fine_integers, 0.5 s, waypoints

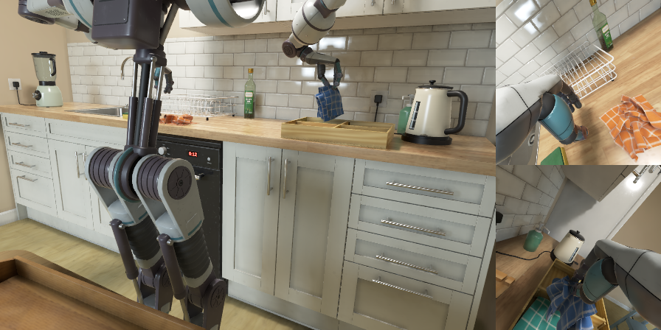R 781 -264 1119, -1 -35 -94, -2 -94 35, 0, tips 22 40 153, 31 60 154, 6 59 154. L 660 593 1073, 0 1 -100, -100 0 0, 45, tips 22 -25 153, 30 -91 154, 5 -91 155. Base. Camera -654 -606 1128, 86 45 -25, 47 -88 3
78102,-26422,111880,27869,-251,-79,0,2168,3969,15272,3058,5968,15401,612,5915,15354,65977,59340,107255,-22184,22187,98,4523,2169,-2516,15317,3006,-9057,15445,547,-9101,15451,0,0,0

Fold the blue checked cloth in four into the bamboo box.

78096,-26237,109434,28862,-247,-125,0,2418,6790,14265,2887,4231,14553,682,5099,14898,65975,59346,107251,-22185,22187,97,4572,2162,-2529,15318,3011,-9079,15449,543,-9134,15439,-11,-2,-1
